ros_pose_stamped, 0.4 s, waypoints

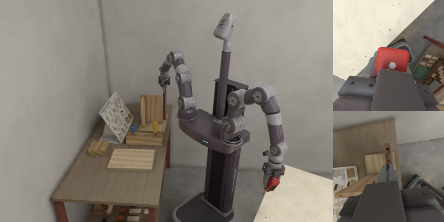R -133 -648 1075, -29 -34 -89, -74 68 -2, 6. L 90 482 941, 0 0 -100, 77 -64 0, 46. Base. Camera 1192 934 1908, -58 -68 -45, -76 65 0
right_pose: {position: {x: -0.1333, y: -0.6475, z: 1.0748}, orientation: {x: 0.388, y: -0.892, z: 0.103, w: 0.207}}
right_gripper: {position: 0.0061}
left_pose: {position: {x: 0.0900, y: 0.4819, z: 0.9413}, orientation: {x: 0.905, y: 0.426, z: 0.001, w: 0.002}}
left_gripper: {position: 0.0458}
base: {forward: 0.0000, left: 0.0000, turn_left: 0.000}

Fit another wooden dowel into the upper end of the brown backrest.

right_pose: {position: {x: -0.1339, y: -0.6478, z: 1.0665}, orientation: {x: 0.389, y: -0.894, z: 0.097, w: 0.202}}
right_gripper: {position: 0.0000}
left_pose: {position: {x: 0.0897, y: 0.4805, z: 0.9435}, orientation: {x: 0.905, y: 0.426, z: 0.002, w: 0.000}}
left_gripper: {position: 0.0358}
